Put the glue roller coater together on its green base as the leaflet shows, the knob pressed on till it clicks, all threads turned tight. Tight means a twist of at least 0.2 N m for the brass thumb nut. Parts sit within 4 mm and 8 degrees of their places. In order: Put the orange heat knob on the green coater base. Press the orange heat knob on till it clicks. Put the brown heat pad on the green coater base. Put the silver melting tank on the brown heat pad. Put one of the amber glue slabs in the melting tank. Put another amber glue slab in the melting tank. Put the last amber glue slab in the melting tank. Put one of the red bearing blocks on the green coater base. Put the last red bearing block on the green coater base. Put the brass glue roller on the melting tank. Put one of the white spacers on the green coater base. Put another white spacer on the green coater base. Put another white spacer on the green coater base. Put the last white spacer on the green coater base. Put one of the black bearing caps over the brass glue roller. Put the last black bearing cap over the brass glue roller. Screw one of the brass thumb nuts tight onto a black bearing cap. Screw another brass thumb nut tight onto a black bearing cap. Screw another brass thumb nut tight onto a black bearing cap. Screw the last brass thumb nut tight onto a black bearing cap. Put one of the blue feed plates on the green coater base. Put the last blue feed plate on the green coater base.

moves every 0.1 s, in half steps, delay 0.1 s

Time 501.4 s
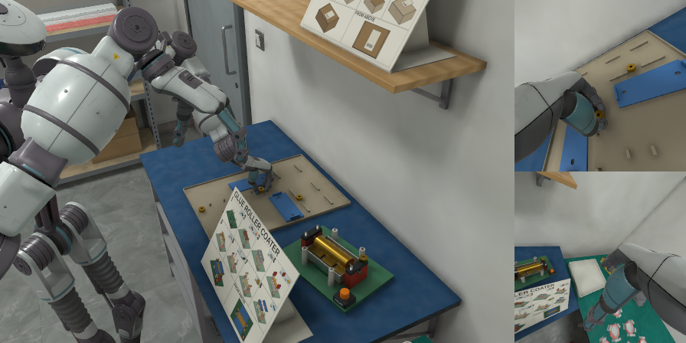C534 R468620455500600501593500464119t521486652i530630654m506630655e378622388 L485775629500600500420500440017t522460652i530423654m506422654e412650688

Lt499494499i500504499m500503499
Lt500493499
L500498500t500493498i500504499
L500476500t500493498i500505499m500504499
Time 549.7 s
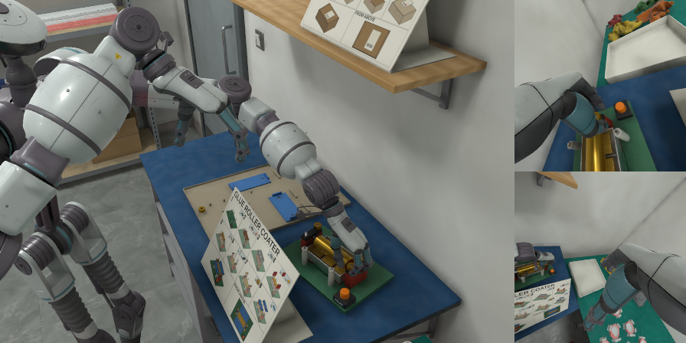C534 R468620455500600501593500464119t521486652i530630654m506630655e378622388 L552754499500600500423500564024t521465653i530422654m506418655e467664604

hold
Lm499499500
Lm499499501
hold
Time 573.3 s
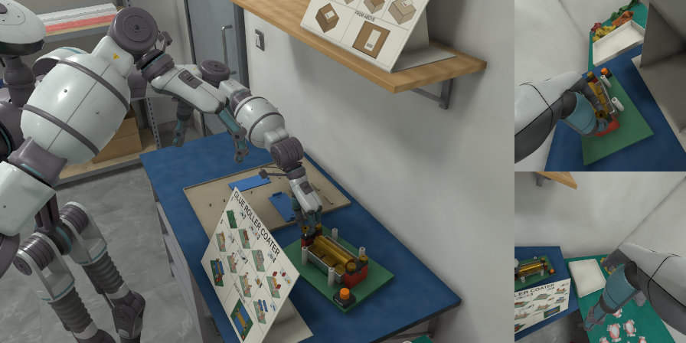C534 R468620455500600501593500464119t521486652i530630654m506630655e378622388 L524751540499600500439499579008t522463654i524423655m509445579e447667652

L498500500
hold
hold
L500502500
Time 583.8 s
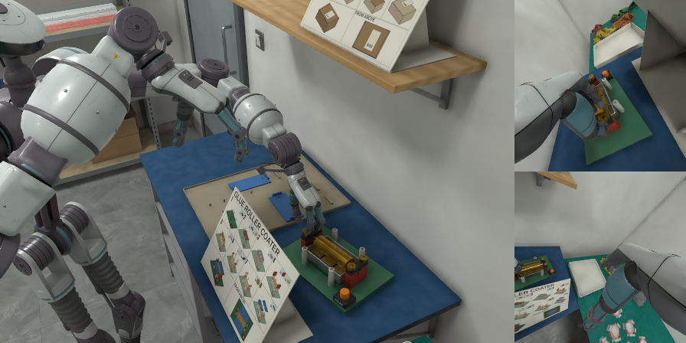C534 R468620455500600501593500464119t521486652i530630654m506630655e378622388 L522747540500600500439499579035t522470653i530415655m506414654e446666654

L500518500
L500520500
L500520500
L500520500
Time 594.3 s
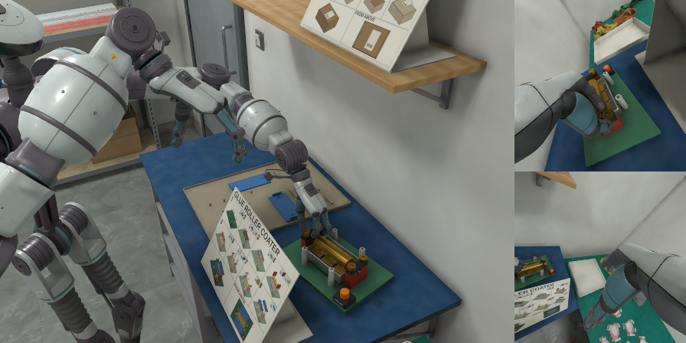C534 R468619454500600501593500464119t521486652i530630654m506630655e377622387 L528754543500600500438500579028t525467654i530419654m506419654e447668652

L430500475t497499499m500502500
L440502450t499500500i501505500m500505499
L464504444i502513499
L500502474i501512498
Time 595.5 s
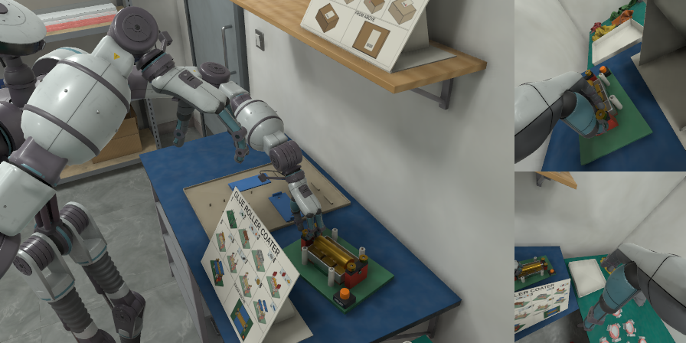C534 R468620455500600501593500464119t521486652i530630654m506630655e378622388 L523755540500600500439500579026t521465653i530419655m506420655e446669652

Lt500494500i500506500m500505500
Li500501500m500505500
Lt500495500m500506500
Lt500500499m500505500
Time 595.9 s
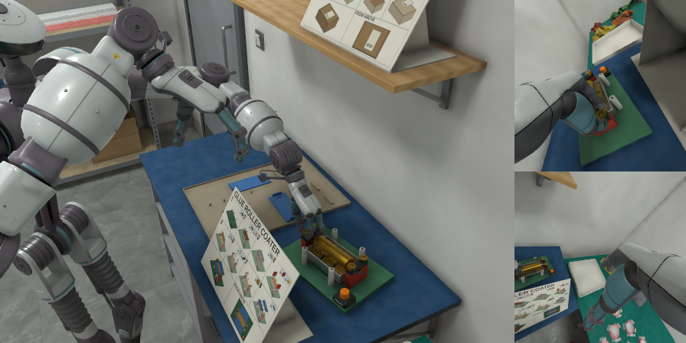C534 R468620455500600501593500464119t521486652i530630654m506630655e378622388 L523754540500600500439500579019t521461654i530420655m506424655e446669652

Lt501488496i500512497m500503498
Lt502477492i500519494m501506496
Lt503473490i499521493m501507495
Lt503475492i499518494m500506497
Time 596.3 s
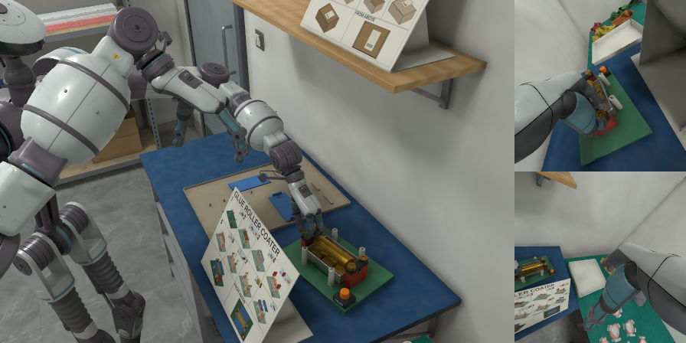C534 R468620455500600501593500464119t521486652i530630654m506630655e378622388 L523755540500600500439500579014t521459653i531422655m506427654e446669652

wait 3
Lt503475490i499519493m501507497
Lt504471489i499522493m501508497
L502500500500504500500t505466486i499525491m501510496
L502500500500514500500
L502500500500524500500
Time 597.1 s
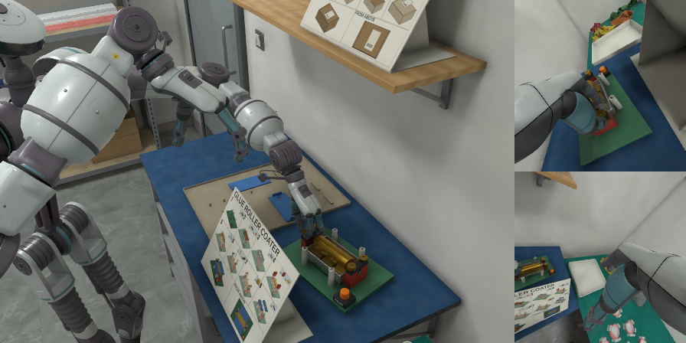C534 R468620455500600501593500464119t521486652i530630654m506630655e378622388 L523755540500600500440500580013t521458653i531423655m505427654e446669652

L502500500500532500500t504467486
L502500500500538500500
L502500500500540500500e510502484
L502500500500540500500
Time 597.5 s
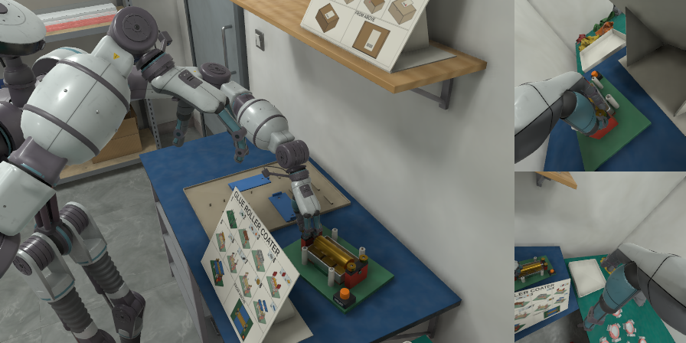C534 R468620455500600501593500464119t521486652i530630654m506630655e378622388 L523755541500600500459500591011t525457653i532423655m505429654e447669651

L502500500500540500500
L500500500500540500500t497468486i497525489m501506496
L500500500502540500500
L500500500502534500500
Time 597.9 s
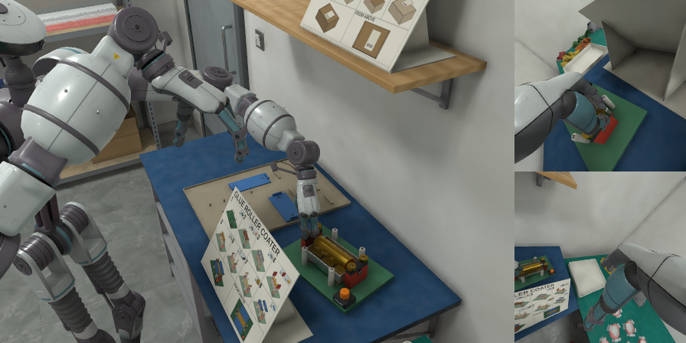C534 R468620455500600501593500464119t521486652i530630654m506630655e378622388 L523755541500600499487501599010t529457652i530421655m505431653e449671647

L500500498500522500500t492470487i501529489m501504498
L498500498500516500500
L498500500502514500500t490470487
L498500498502512500500
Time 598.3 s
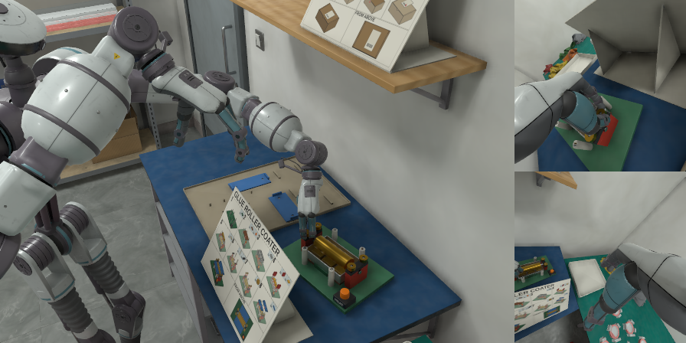C534 R468620455500600501593500464119t521486652i530630654m506630655e378622388 L524755541500600499505501600010t530456652i531421655m505431652e451673643

L500500500500500500500t489470487
hold
hold
Lt488470487i497528489
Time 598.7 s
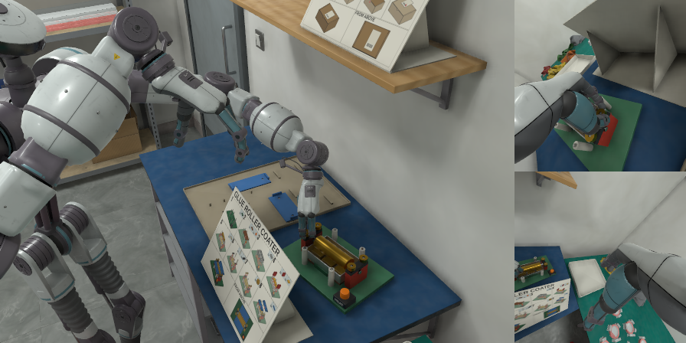C534 R468620455500600501593500464119t521486652i530630654m506630655e378622388 L524755541500600499506501600010t530456652i532421655m506431653e451674642

hold
Lt494474489i498525490
Lt494488496i500512497m501502499
Lt501500500i501500500m501500500
Li501500500m500499500
Lt499501500i501500500
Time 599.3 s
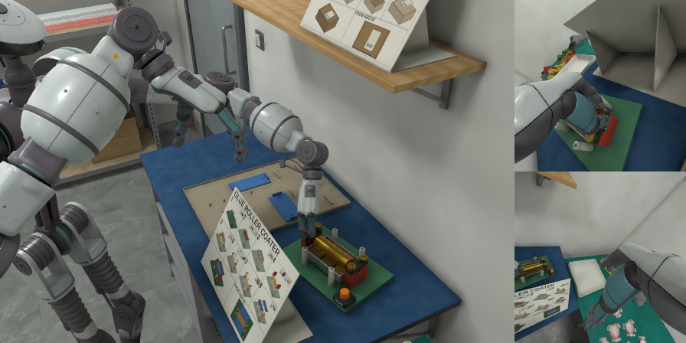C534 R468620455500600501593500464119t521486652i530630654m506630655e378622388 L524755541500600499507501600012t530457652i531419655m506430653e451674642

Li500500499m500498500
Lt498502500i500499500m500497500
Lt496506500i500496500m500491501
Lt493512500i499492499m500484501
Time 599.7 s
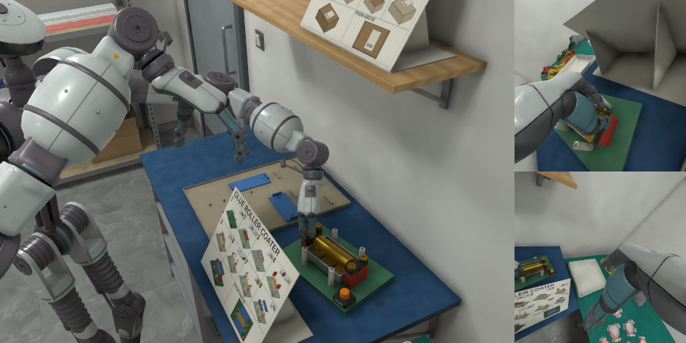C534 R468620455500600501593500464119t521486652i530630654m506630655e378622388 L524755541500600499507501600016t530459653i531417655m505428653e451674642

Lt493510500i499494499m501484501
Lt495505501i499499500m500493501
Li499503500m500500501
L500500500i500504500
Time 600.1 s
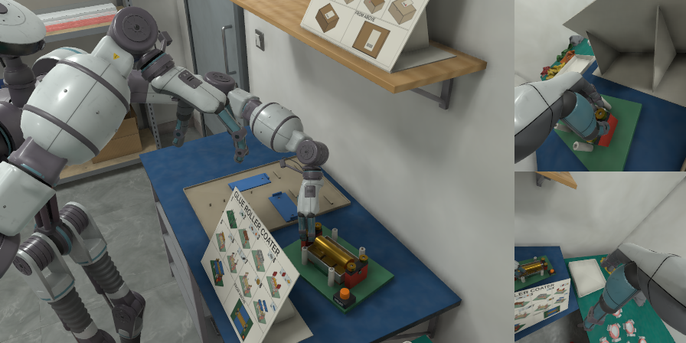C534 R468620455500600501593500464119t521486652i530630654m506630655e378622388 L523755541500600499507501600037t522470653i530412655m506412654e451674642

hold
Li500501500m500501500
L500482500
L500460500
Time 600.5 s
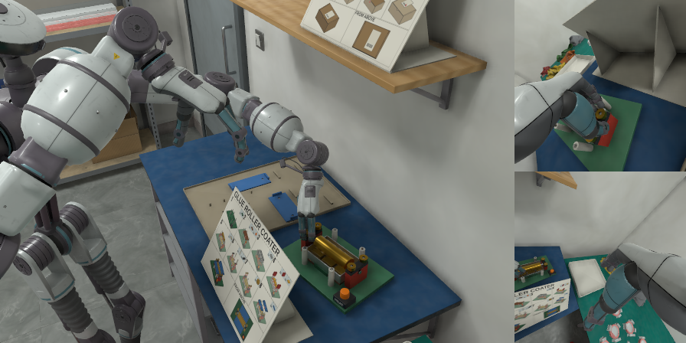C534 R468620455500600501593500464119t521486652i530630654m506630655e378622388 L523754541500600499507501600034t522469654i530415655m506415655e451674642

L500460500
hold
hold
L502500500
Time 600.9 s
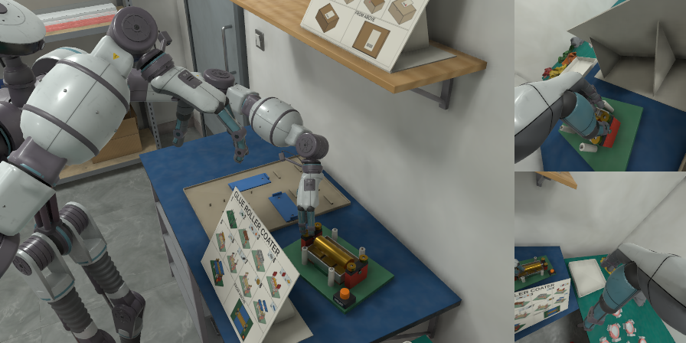C534 R468620455500600501593500464119t521486652i530630654m506630655e378622388 L523748541500600499507501600034t522469654i530415655m506415655e451671643

hold
hold
hold
L500500502
L500500502
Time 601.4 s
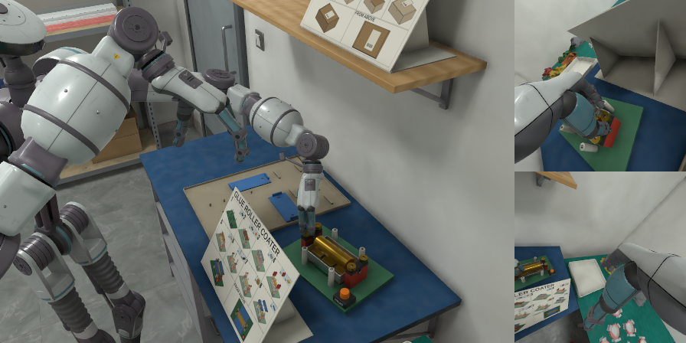C534 R468620455500600501593500464119t521486652i530630654m506630655e378622388 L523748541500600499507501600034t522469654i530415655m506415655e451671643

hold
hold
L488500524500496500500t499502500i500498500m500498500
L474498552500494500500t499505500i500495500m500494500
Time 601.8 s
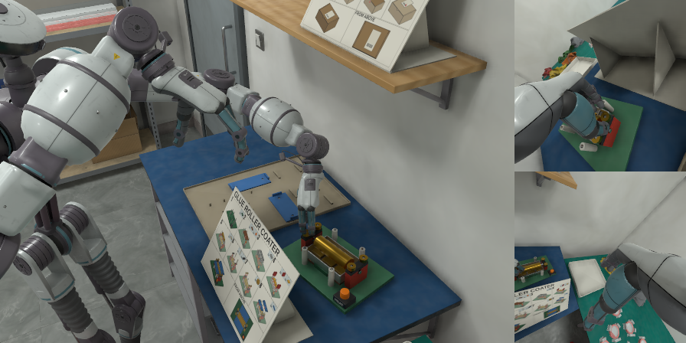C534 R468620455500600501593500464119t521486652i530630654m506630655e378622388 L523748541500600499507501600034t522469654i530415655m506415655e451671643

L461498584500490500500t499509500i500492500m500491500e455476580
L451500604500488500500t500510500i500490500m500490500e441468594
L443500616500486500500t500508500i500492500m500493500e427464601
L441500618500484502500m500496500e421460597
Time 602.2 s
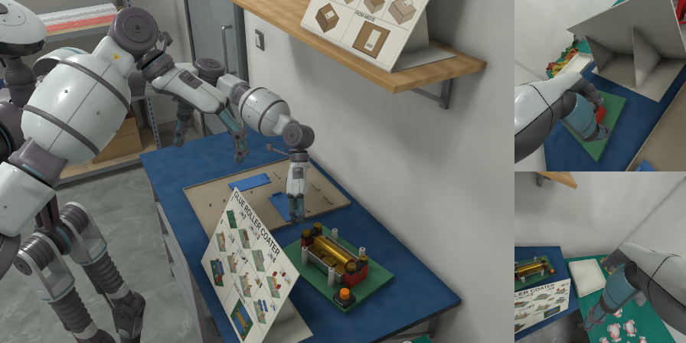C534 R468620455500600501593500464119t521486652i530630654m506630655e378622388 L514748560500600500499500600054t521479654i530405655m506404655e442667659

L441502620500482502500e417454591
L443502620500480502500e415448585
L443500620500480502500
L441502618500482502500
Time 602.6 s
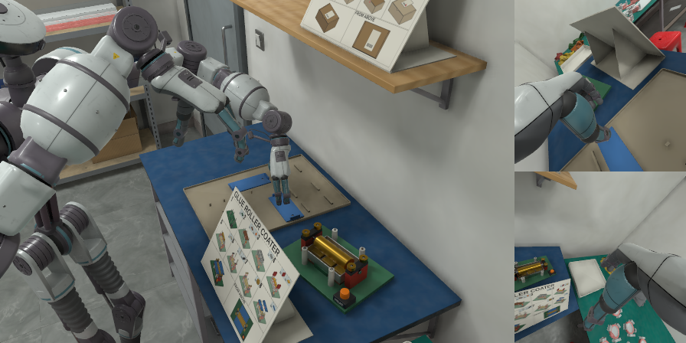C534 R468620455500600501593500464119t521486652i530630654m506630655e377622388 L501748586500600500485500599060t521482654i530402655m506402655e423657679

L443498618500482500500
L443500618500482500500
L443502618500482502500
L443502618500482502500
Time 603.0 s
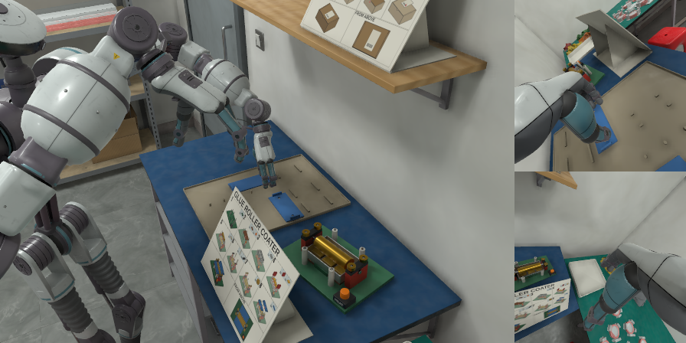C534 R468620455500600501593500464119t521486652i530630654m506630655e378622388 L488748612501600500471500596060t521482654i530402655m506402655e404643693

L445506614500484500500
L449512606500486500500
L457522588500490502500
L467534570502494502500
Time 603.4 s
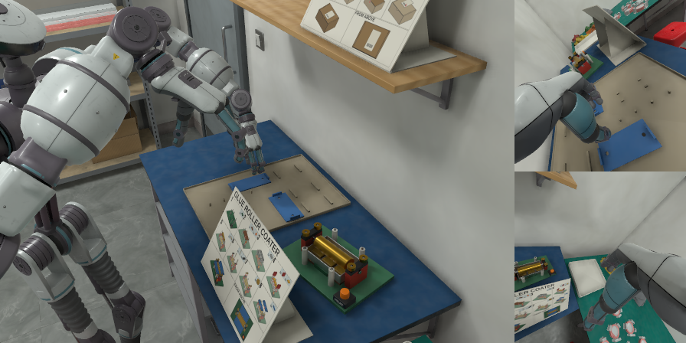C534 R468620455500600501593500464119t521486652i530630654m506630655e378622388 L477750636501600499460501592060t521482654i530402655m506402655e389629699

R502500500 L480542548
L488542528
L494536512
L498530506
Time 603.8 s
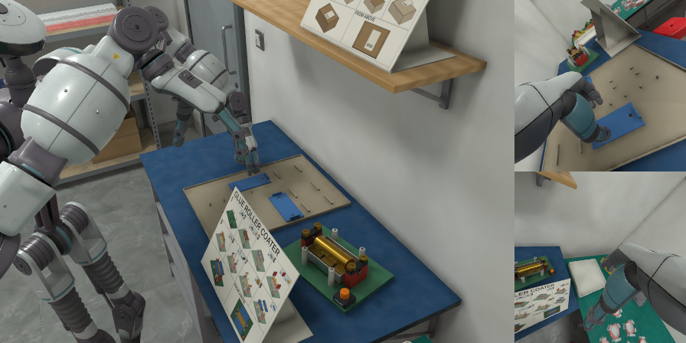C534 R468620455500600501593500464119t521486652i530630654m506630655e378622388 L472758645500600500458500591060t521482654i530402655m506402655e387628700

L500516502
L498506502
hold
hold
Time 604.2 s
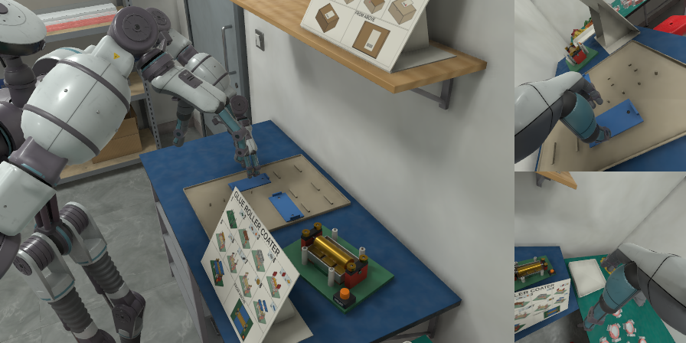C534 R468620455500600501593500464119t521486652i530630654m506630655e378622388 L472762645500600500458500591060t521482654i530402655m506402655e388630699

hold
L502508498
L500518498
L500524498
L500524498
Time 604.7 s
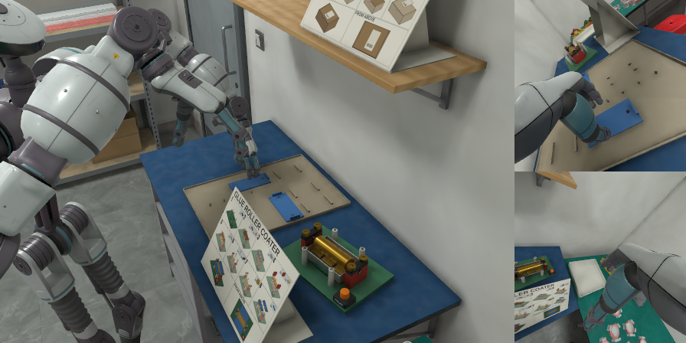C534 R468620455500600501593500464119t521486652i530630654m506630655e378622388 L472763645500600500459500591060t521482654i530402655m506402655e389631699

L500532498
L500542500
L500540500
L500528500
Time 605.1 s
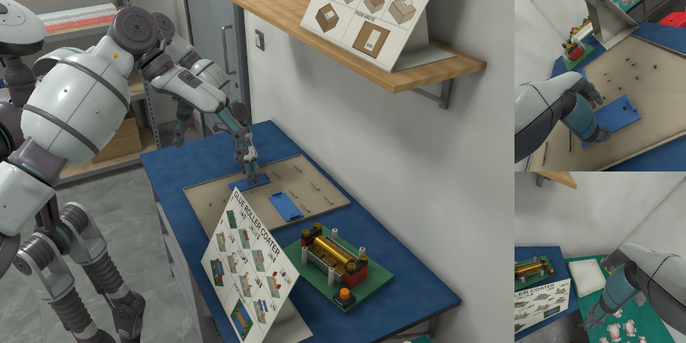C534 R468620455500600501593500464119t521486652i530630654m506630655e378622388 L472771645500600500459500591060t521482654i530402655m506402655e392635698

L500514500
L500506500
L500506500500500500500
hold
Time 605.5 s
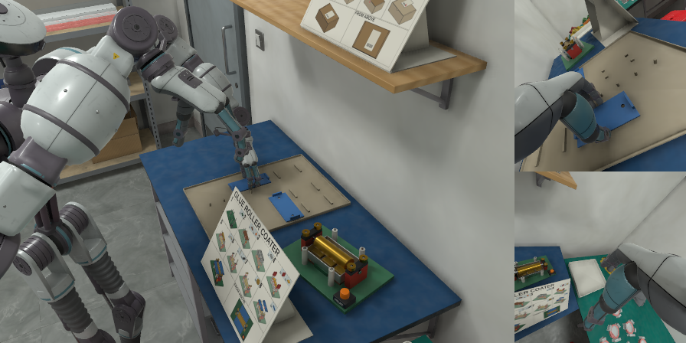C534 R468620455500600501593500464119t521486652i530630654m506630655e378622388 L472774645500600500459500591060t521482654i530402655m506402654e394637698

L500504502m500498501
Lt500496500i500502500m500500501
Lt500492500i500505500m500504501
Lt500490500i500509500m500508501
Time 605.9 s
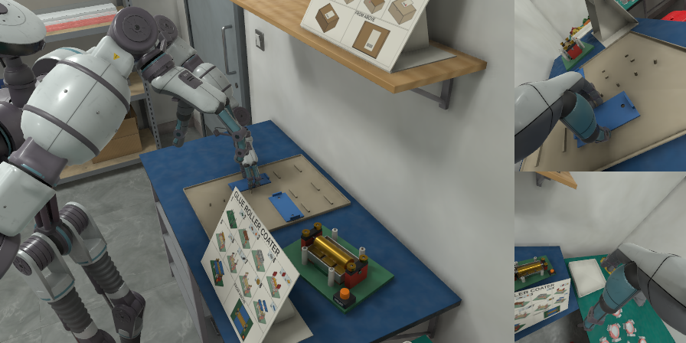C534 R468620455500600501593500464119t521486652i530630654m506630655e378622388 L472774645500600499459501591059t521481654i530402655m506403654e394637698

Lt500495499i500510500m500511500
Lt500500499i500501500m500505500
Lm500505500
Lt501494499i500505499m500501500
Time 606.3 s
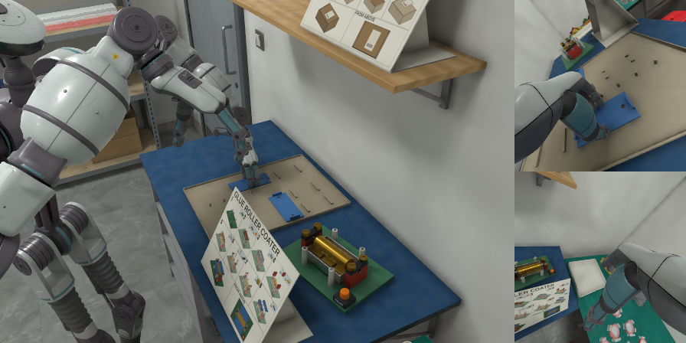C534 R468620455500600501593500464119t521486652i530630654m506630655e378622388 L472774645500600499459501591047t521477653i530407655m506411654e394637698

Lt501485498i500511498m500503499
Lt502477496i500517497m500505499
Lt502475494i499519496m500506498
Lt502475495m500504499
